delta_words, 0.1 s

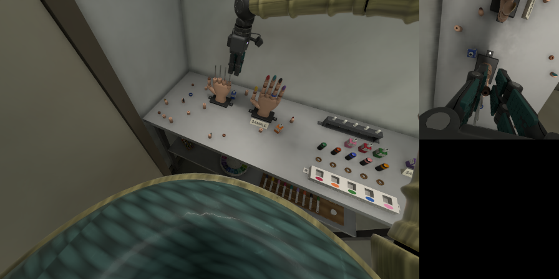R 116 393 655, -4 100 1, -45 -1 -89, 16. Camera 1368, 0 83 56, 100 0 0

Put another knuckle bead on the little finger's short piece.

R right 1 down 3 tipaway 0 close 16
